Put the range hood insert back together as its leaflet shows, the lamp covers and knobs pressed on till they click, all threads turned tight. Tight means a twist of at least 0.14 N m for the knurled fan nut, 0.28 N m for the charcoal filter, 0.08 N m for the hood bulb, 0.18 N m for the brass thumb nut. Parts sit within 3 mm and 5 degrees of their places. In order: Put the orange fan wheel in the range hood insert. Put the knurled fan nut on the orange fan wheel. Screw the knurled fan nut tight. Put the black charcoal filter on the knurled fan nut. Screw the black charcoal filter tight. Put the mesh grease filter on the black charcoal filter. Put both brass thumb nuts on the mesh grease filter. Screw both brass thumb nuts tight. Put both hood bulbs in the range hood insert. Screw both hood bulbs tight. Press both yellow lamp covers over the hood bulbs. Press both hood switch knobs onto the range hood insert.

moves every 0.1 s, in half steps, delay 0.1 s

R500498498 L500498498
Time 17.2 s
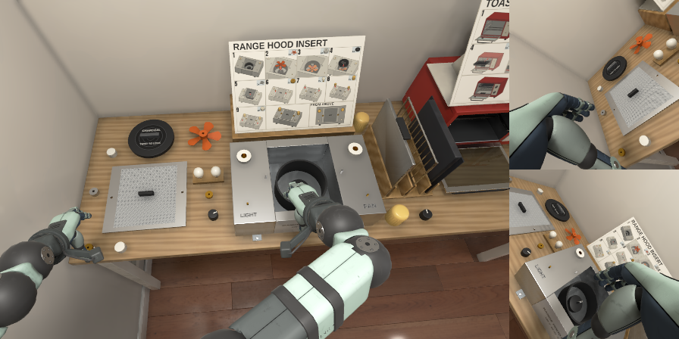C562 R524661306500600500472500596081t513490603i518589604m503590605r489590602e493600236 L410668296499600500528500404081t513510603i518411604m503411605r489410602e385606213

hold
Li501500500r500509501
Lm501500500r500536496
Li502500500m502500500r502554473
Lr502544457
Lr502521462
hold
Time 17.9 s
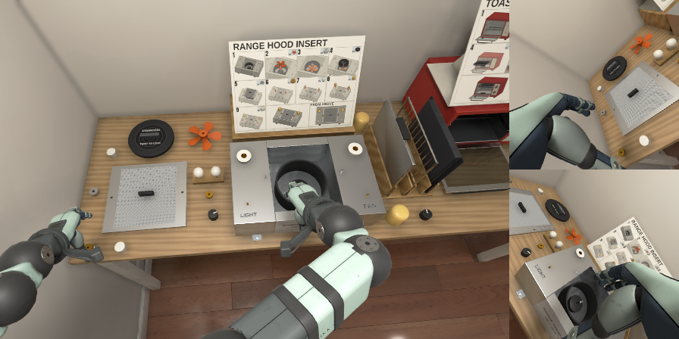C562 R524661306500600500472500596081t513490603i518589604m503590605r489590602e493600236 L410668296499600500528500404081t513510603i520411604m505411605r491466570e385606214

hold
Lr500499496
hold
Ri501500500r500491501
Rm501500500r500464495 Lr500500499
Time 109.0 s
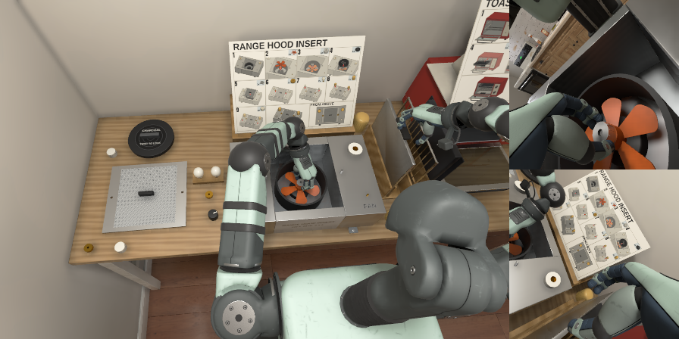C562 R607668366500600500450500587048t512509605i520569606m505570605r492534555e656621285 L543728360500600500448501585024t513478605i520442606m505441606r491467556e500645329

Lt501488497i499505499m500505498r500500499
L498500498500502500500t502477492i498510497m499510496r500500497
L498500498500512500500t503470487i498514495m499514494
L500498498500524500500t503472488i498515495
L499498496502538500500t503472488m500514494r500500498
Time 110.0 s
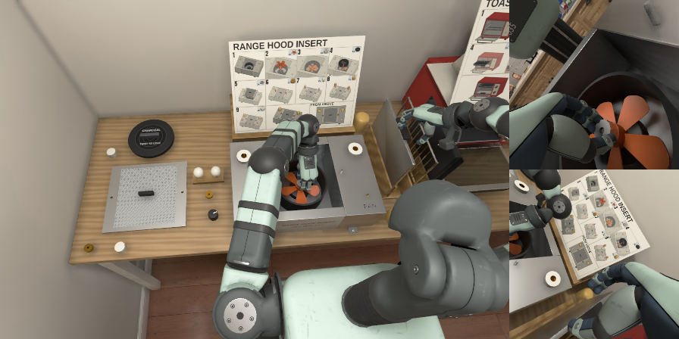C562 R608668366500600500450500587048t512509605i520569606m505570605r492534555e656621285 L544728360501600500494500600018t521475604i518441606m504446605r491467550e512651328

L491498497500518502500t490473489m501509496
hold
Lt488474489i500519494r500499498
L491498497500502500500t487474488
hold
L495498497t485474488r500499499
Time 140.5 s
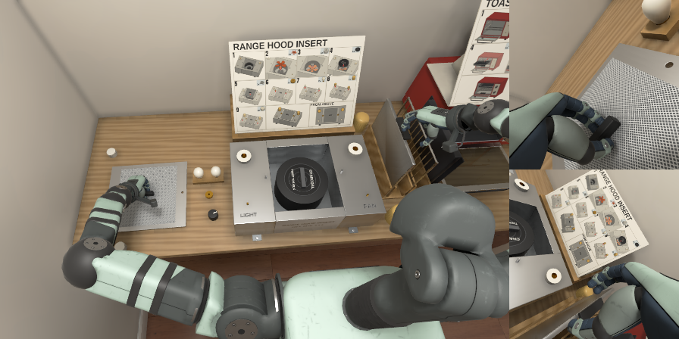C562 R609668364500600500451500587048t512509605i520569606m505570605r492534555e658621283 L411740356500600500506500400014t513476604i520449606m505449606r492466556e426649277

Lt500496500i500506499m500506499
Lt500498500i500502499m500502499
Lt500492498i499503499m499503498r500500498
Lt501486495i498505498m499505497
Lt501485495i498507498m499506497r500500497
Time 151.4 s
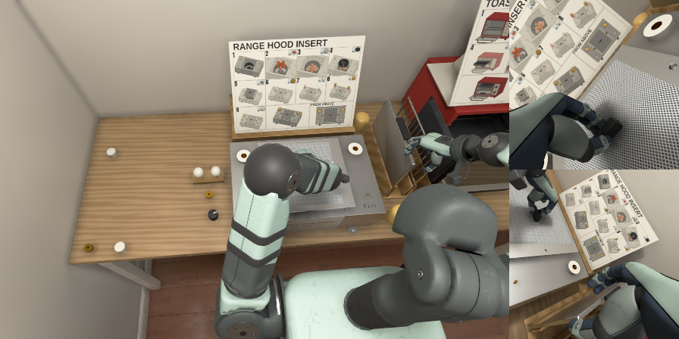C562 R611676349500600500451500587048t512509605i520569606m505570605r492534555e669639281 L542708359500600504506504400007t513473604i520453606m506453605r492464547e509610303

L500518498
L500512498
hold
L497504496
hold
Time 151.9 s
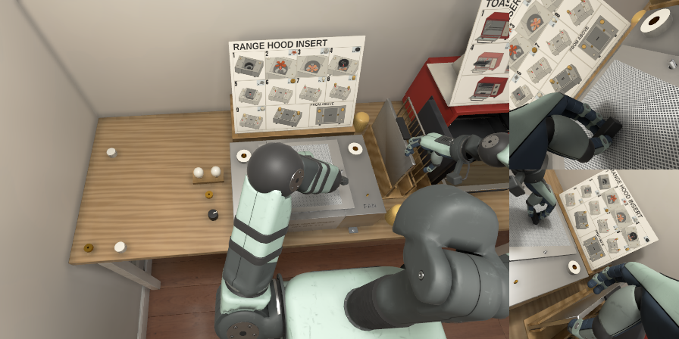C562 R611676349500600500451500587048t512509605i520569606m505570605r492534555e669639281 L543710360500600504506504400008t513473604i520453606m506453605r492464547e510611305

hold
Lt501492498i499504499m499503499
Lt500499500i500501500m500501500
Lt500501500i500499500m500499500
hold
Lt500501500i500499500m500499500
L497500496i500499500m500499500
Lt500505500i500494500m500494500
Lt500508500i500490499m500489499r500501504
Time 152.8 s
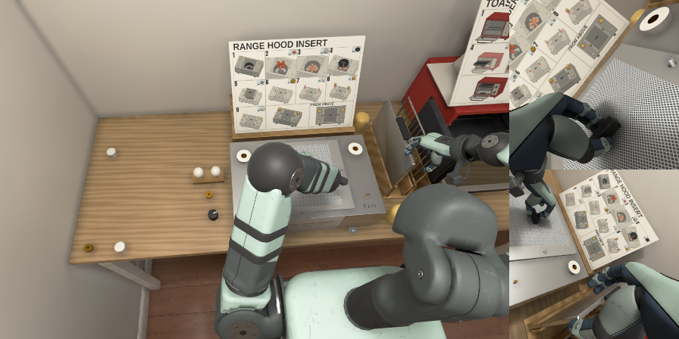C562 R611676349500600500451500587048t512509605i520569606m505570605r492534555e669639281 L542711360500600504506504400013t513476604i520450606m506450606r492464547e510611305

Lt500510500i500488500m500488500r500502505
Lt500506500i500492500m499492500r500502506
Lt500502500r500501505
Lt500499500
hold
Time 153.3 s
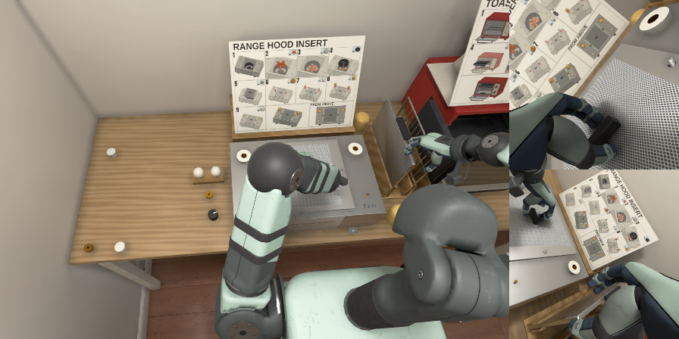C562 R611676349500600500451500587048t512509605i520569606m505570605r492534555e669639281 L542711359500600504506504400032t513483604i520438606m505438605r492466555e510611305

hold
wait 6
L498476498t499502500i499499500m500499500
L490454500
L459450506
L424462516i500499500
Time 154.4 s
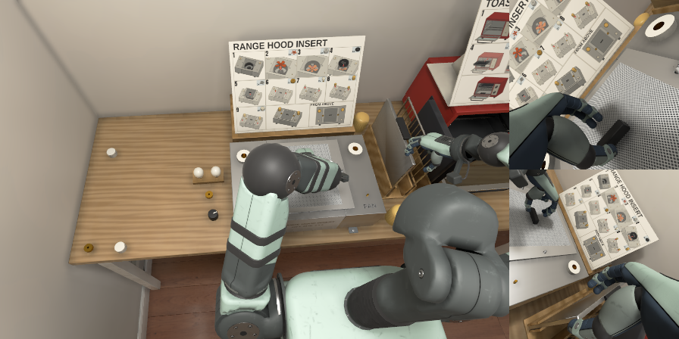C562 R611676349500600500451500587048t512509605i520569606m505570605r492534555e669639281 L539704360499600504506504400034t512484604i520438606m505437605r492466555e505607302

L397478530498502498500
L387490544498504498500
L384498549e404516509
L386502546500502500500e410522508
L384506534500504500500
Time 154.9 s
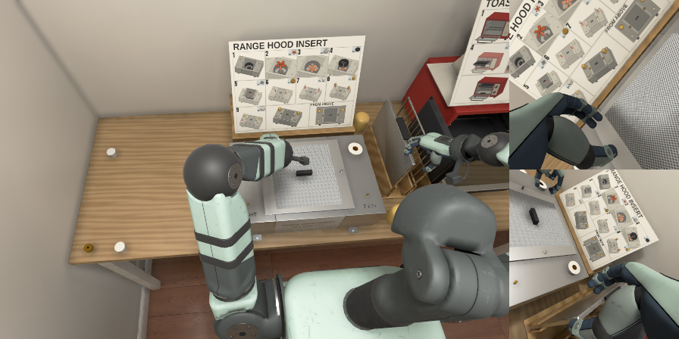C562 R611676349500600500451500587048t512509605i520569606m505570605r492534555e669639281 L511702372500600502504502400035t512485604i520437606m505437605r492466555e481609302

L380506521500504500500
L377508501498504500500
L378510483
L380514468500502500500
L383518464500504500500
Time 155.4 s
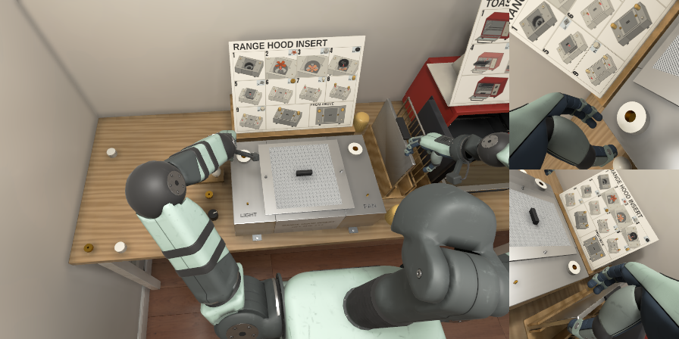C562 R611676349500600500451500587048t512509605i520569606m505570605r492534555e669639281 L480704372500600501501501400035t512485604i520437606m505437605r492466555e459614294

L392524470
L406528480498502500500e445534472
L434532490e462532490
L459532496
L481522497
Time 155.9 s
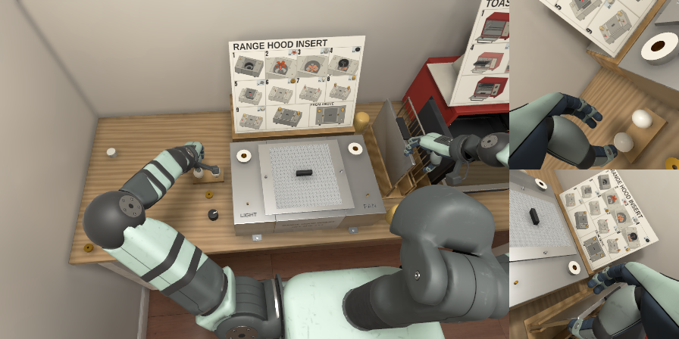C562 R611675349500600500451500587048t512509605i520569606m505570605r492534555e669639281 L459712368501600500499500400035t512485604i520437606m505437605r492466555e445621288

hold
L502498498
hold
L500498498 B500501501
B498505509
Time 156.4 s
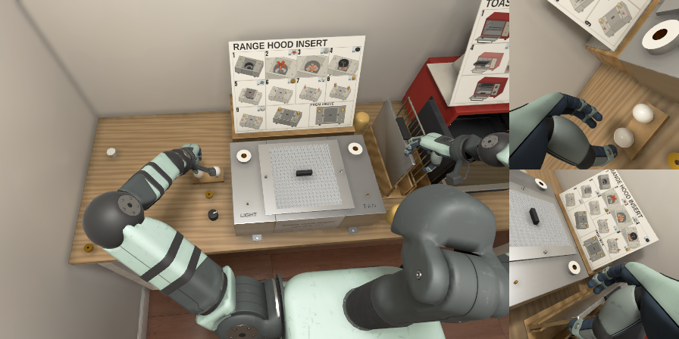C562 R611676349500600500451500587048t512509605i520569606m505570605r492534555e669639281 L458713368501600500499500400035t512485604i520437606m505437605r492466555e445622288

B494513525
B490522542
B487529556
B485534564
B484535568
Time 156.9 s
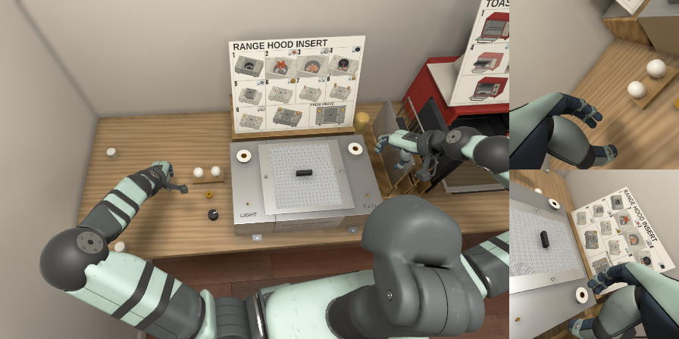C562 R582675350500600500438500578048t512509605i520569606m505570605r492534555e650639293 L428713345501600500515500401035t512485604i520437606m505437605r492466555e428622264

B484534565
B487529557
B490523544
B494514528
hold
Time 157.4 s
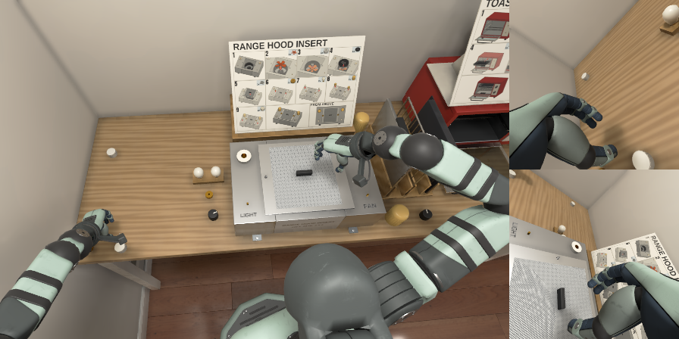C562 R548675346501600500425500566048t512509605i520569606m505570605r492534555e626639303 L398713313501600501533500406035t512485604i520437606m505437605r492466555e413622234

hold
hold
hold
hold
hold
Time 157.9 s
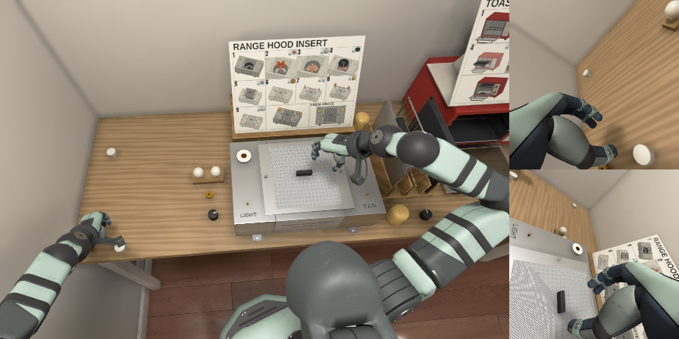C562 R549676347500600500425500566048t512509605i520569606m505570605r492534555e626639303 L399713313500600500533500406035t512485604i520437606m505437605r492466555e413622234

hold
hold
hold
hold
R476508500500504500500t500501500m500499500e484488515 L481504493
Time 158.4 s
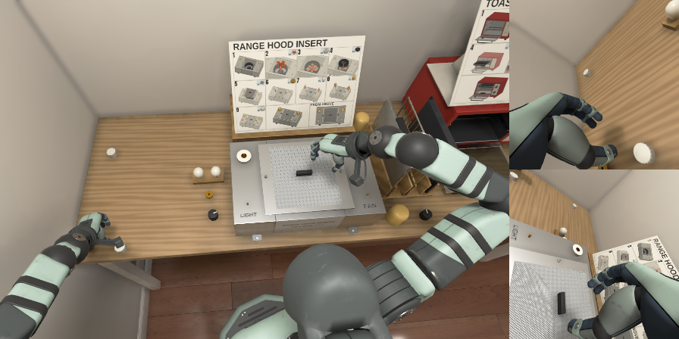C562 R549676347500600500425500566048t512509605i520569606m505570605r492534555e626639303 L399713313501600500533500406035t512485604i520437606m505437605r492466555e413622234

R446516502500506500500t500504500i500497500m500496500e464472528 L456512489
R412526508500510500500t500505500i500496500m500495500e437450540 L425524485
R390532511502514500500t500505500m500495500e412436548 L406534484
R378538511502518500500t500501500i500499500m500499500 L408542484500500502500
R376540509500518502500t500506499i500497499m500497499 L425548485
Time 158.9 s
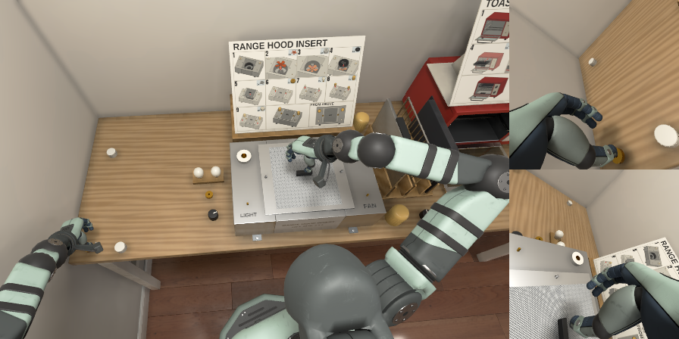C562 R526683350501600500432501573038t513514605i519566606m505564605r492534555e608626314 L380720311500600500533500406035t512485604i520437606m505437605r492466555e408630234

R378540511500520502500t500501500m500499500 L454546489
R381540513500520502500t500502500 L481538493
R382542512502522502500t500499500e347492532 L495520497
R382546512502522502500e348510526
R386554512500522502500
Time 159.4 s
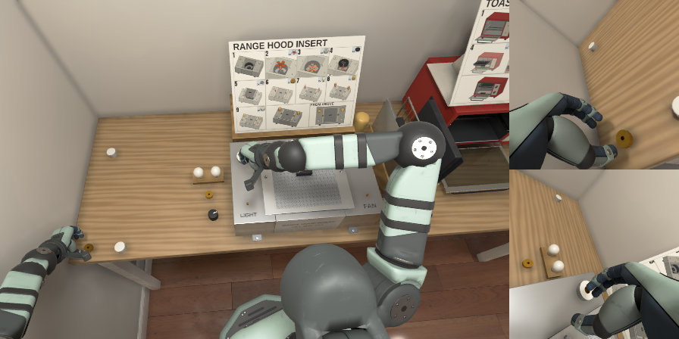C562 R493696353501600500446501584035t513516604i519563605m505563605r492534555e569620323 L373729309500600500533500406035t512485604i520437606m505437605r492466555e405636235

R392564511500522502500
R401576512502520500500
R412586510502518500500
R433592509502516502500
R453594507500514502500
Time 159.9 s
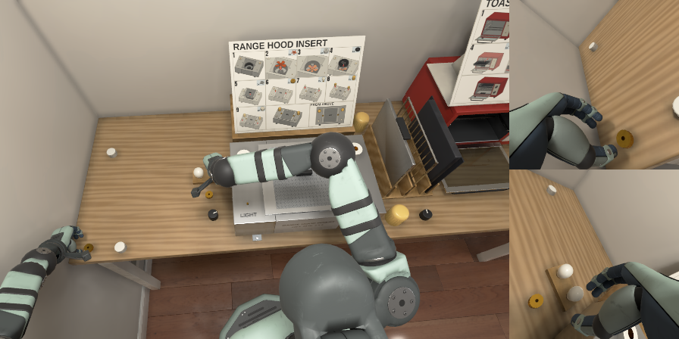C562 R467717355501600500461500592035t513516604i519563605m505563605r492534555e536634323 L373729309500600500533500406035t512485604i520437606m505437605r492466555e405636235

R477580506500512500500
R492560503502508500500
R500532500
hold
hold
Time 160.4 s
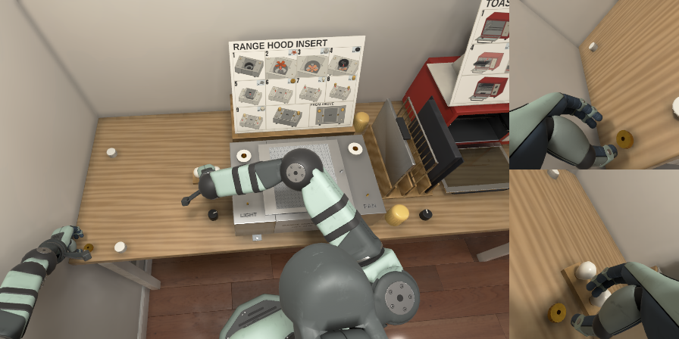C562 R463730356501600500467500594035t513516604i519563605m505563605r492534555e528643323 L373728309500600500533500406035t512485604i520437606m505437605r492466555e405636235

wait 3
R504498501 L506498501
hold
hold
R504498499
hold
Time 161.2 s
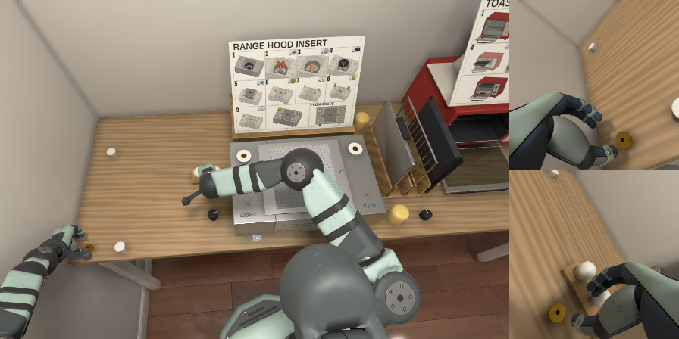C562 R464730356501600500467500594035t513516604i519563605m505563605r492534555e528643323 L374728310500600500533500406035t512485604i520437606m505437605r492466555e405636236

R504500497
R503518493 L502514498
R502538490e491534505 L502534498498502500500
R500550488 L502546498
R500550490500502502500t500501500m500499500 L502546500t500499500i500502500m500502500
R501544494t500504500i500496500m500495500 L502540500t500495500i500506500m500505500
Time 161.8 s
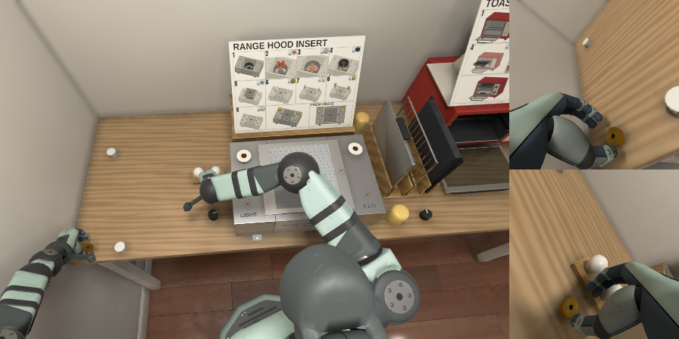C562 R463739354500600500467500595035t513516604i519563605m505563605r492534555e527650324 L373737310500600499532499405035t512485604i520437606m505437605r492466555e404641239

R503534495 L504532497m500505500
R504520497t500504500m500495500 L504518497t500495500i500506500m500505500
Rt500504500i500496500m500495500 Lt500496500i500506500m500505500
Rm500495500 Lt500496500i500506500m500505500
Rt500504500i500497500m500495500 Lt500496500m500505500
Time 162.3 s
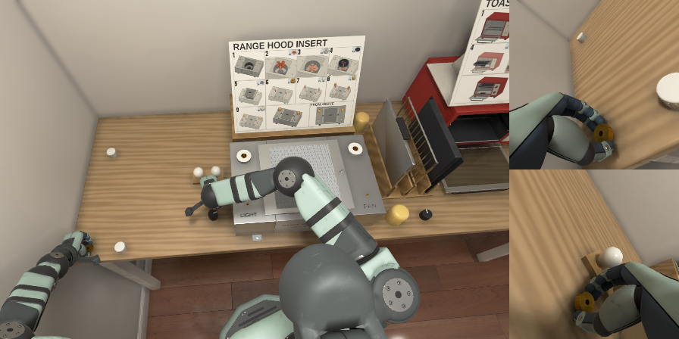C562 R463744354500600500468500595023t513521604i519557605m505556605r492534555e525653324 L373742310500600500532500405021t512479605i520445606m505445606r492466555e403644240

Rt500504500i500497500m500495500 Lt500498499i500503499m500501499
Rt500499500i500497501m500501500 Lt501492498i499505498m500503498
Ri500496501 Lt501486496i499507497m500505497r500500498
Rt500506499i500500499m500496499 Lt502484496i499508498m500506498
Rt501512497i500498498m500493498r500500498 Li499508498r500500497
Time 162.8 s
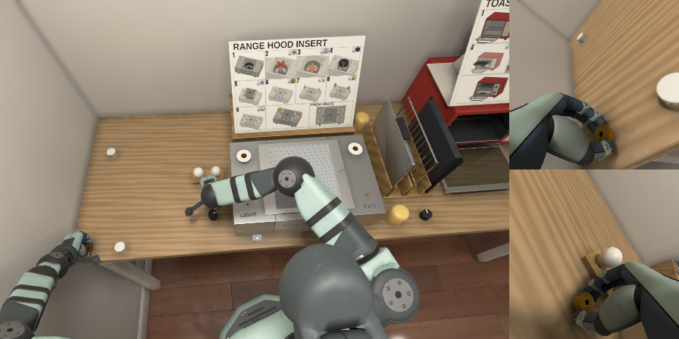C562 R463744354500600500468500595021t513520605i520555606m505555605r492534555e525653324 L373742310500600500532500405019t512478604i520447605m505446605r492466554e403644240

Rt501511498i500499499
R502496500t501511497i500496499r500500497 L504494499i498509497m500506498r500500498
R502476500500494500500i499496499m499494498 L508476499500504500500r500500498
R504450497500488500500r500500498 L518454501500508500500
R510416496500472500500t500509498r500500498 L549434504500518500500r500500498
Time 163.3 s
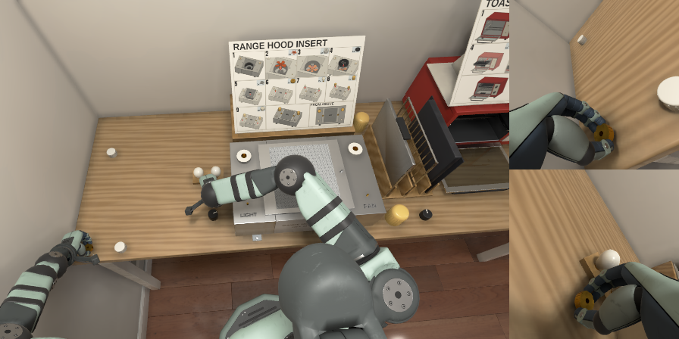C562 R463740354500600500464500593018t514523604i520556605m505554606r492534552e527649324 L375738310500600500530500405018t512477604i520447606m506446605r492466550e404641239

R514390496498452500500 L582424509500532500500
R527376494498436502500t500510498i500495499r500500498 L605424512500542500500e522448484
R543374491500426502500t500512497i500494499m500493497r500501498 L616428516500548500500r500499498e523452490
R563384488500420500500t500514496m500492497r500501498 L620434516500552500500e526456498
R583400485500416500500i499494498r500501498 L620438518500554500500e530458508
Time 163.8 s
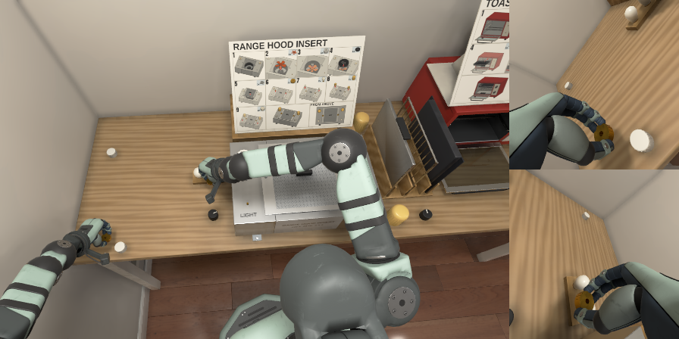C562 R472710352500600500419500559018t513523604i520555605m505553605r492535549e554628327 L401719313499600500492500400018t512477604i520447606m506446605r492466548e410627235

R606428481498416500500t500515496i499493498m500491497 L622442517500556498500e530462513
R622452479498422500500r500501499 L624442517500556498500r500499499e531464519
R620470479498432500500 L624442517500554500500e534466523
R606478481498444500500 L622442515500552500500
R585486485498458500500 L613446513498546498500
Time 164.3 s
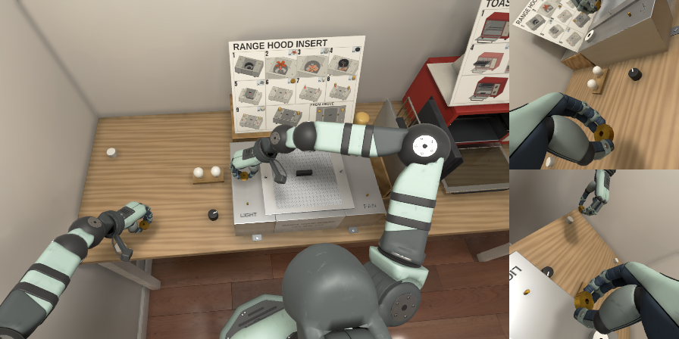C562 R501697348499600500400499498018t513523604i520555605m505553606r492536547e588625324 L433704317499600500445499416018t512477604i520447606m506446605r492464547e419617239

R561490488500472498500 L601450513500538498500
R533494493500486498500 L580462510500526498500
L560472507500518500500
R501500496 L531484503500510500500
hold
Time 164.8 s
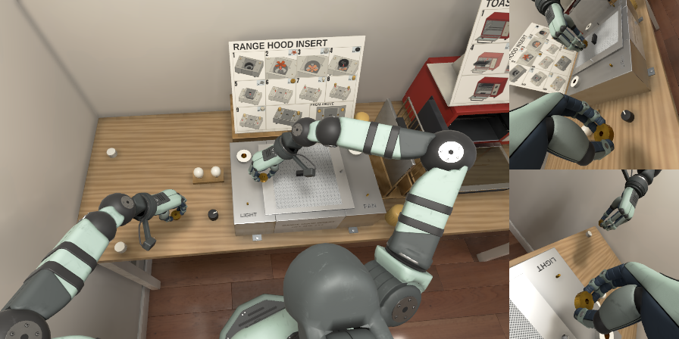C562 R509695346499600499401499485018t513523604i520555605m505553606r492536547e594625321 L452695320498600499428498431018t512477604i520447606m506446605r492464547e426611243

hold
L499500496
hold
L502498498
hold
hold
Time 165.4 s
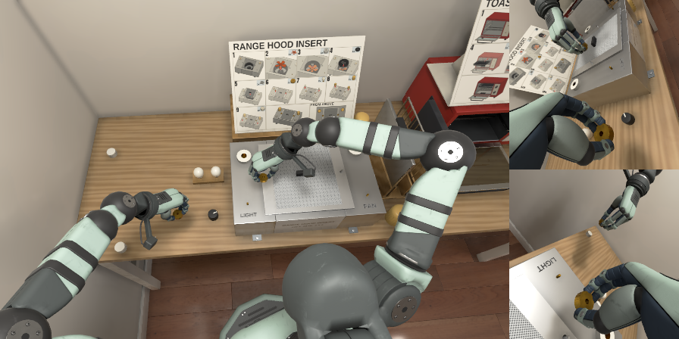C562 R509696346500600499401500485018t513523604i520555605m505553606r492536547e594625321 L452695320499600499428499431018t512477604i520447606m506446605r492464547e426611243

hold
B501498497
B503492485
B506483468
B509474452
B511468440
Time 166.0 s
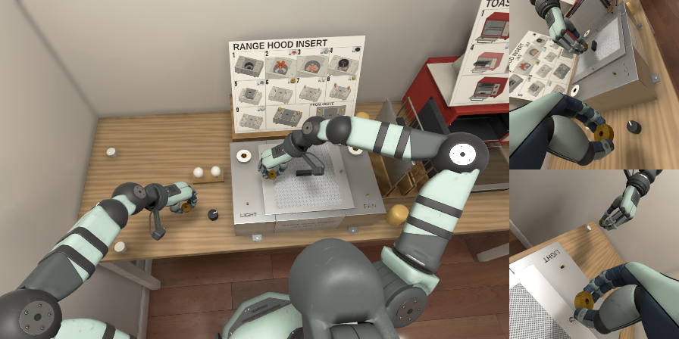C562 R522695351500600500400500493018t513523604i520555605m505553606r492536547e607625320 L463695329500600500422499437018t512477604i520447606m506446605r492464547e433611256

B511464434
B511464432
B511467437
B509472447
B507479462
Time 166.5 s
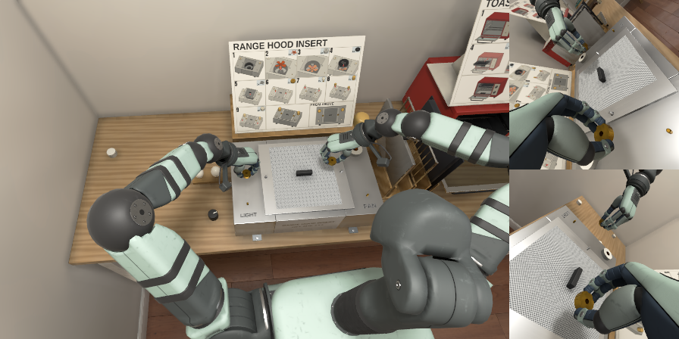C562 R567696361499600499401499516018t513523604i520555605m505553606r492536547e640625311 L505695353498600500410498457018t512477604i520447606m506446605r492464547e456611288

B504489480
R491498497
hold
hold
Rt499515496
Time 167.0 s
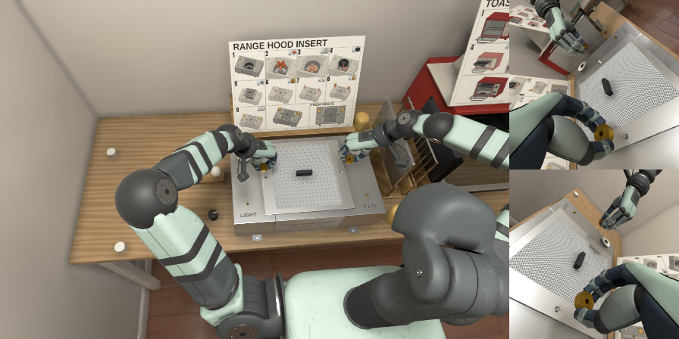C562 R572695361500600499402500520018t513523604i520555605m505553606r492536547e645625309 L510695356499600500408499460018t512477604i520447606m506446605r492464547e460611292

L508498499500500500500
hold
hold
hold
R497500496 L497500496
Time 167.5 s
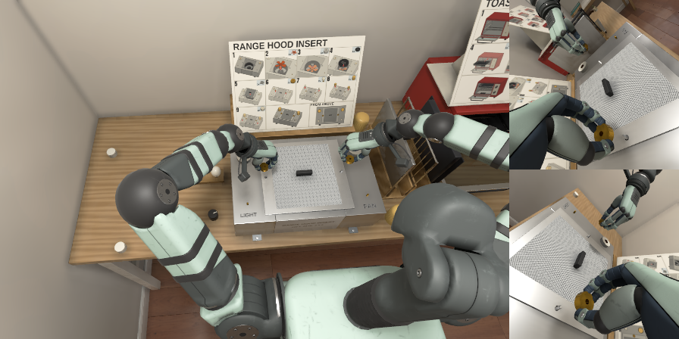C562 R573696362499600499402500520018t512523605i520555605m505553606r492536547e645625309 L511695356499600500408499460018t512477604i520447606m506446605r492464547e460611293

R497514496 L504512497
R495528497500498500500 L508522501
R493532497 L510526502500498500500
R495528497502498500500 L508522501
R497516494 L506514497
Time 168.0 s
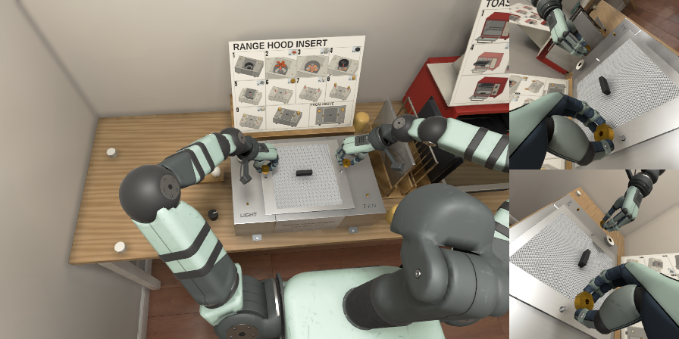C562 R572702361500600499402500518018t512523605i520555605m505553606r492536547e644627312 L512701356499600499409499459018t512477604i520447606m506446605r492464547e461613296

hold
R499498496
hold
hold
hold
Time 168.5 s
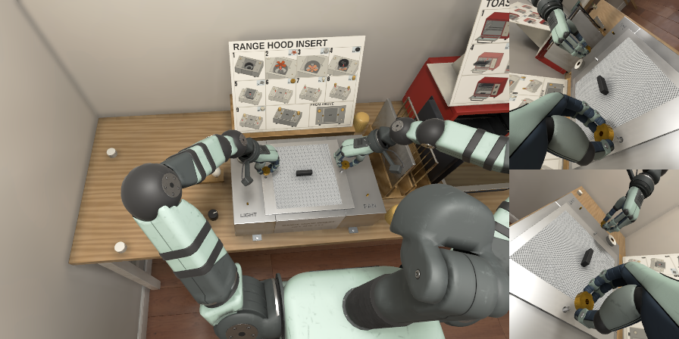C562 R572703361499600500402499518018t512523605i520555605m505553606r492536547e644628312 L513701356499600500409499459018t512477604i520447606m506446605r492464547e461613296

L498500500
hold
Rt501515496m500491496 L498500498
hold
hold
hold
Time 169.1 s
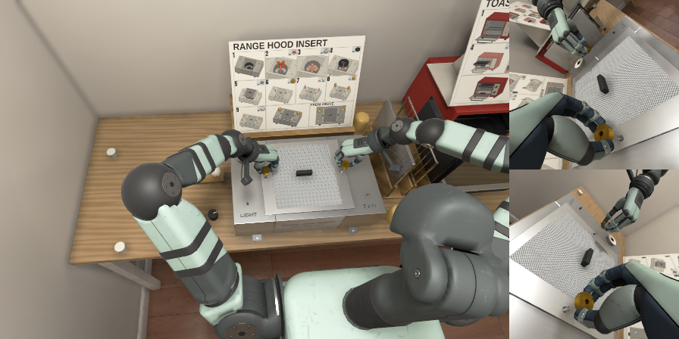C562 R572703361500600500402500518018t513523605i520554605m506553606r492536547e644628312 L512701357499600500409499459018t512477604i520447606m506446605r492464547e461614297

R500512498504500497500 L502512498
R500526500506500497500 L504524499502500498500
R500530500506500499500 L504528499
R500526500504500499500 L502524500
R502522498 L502518498
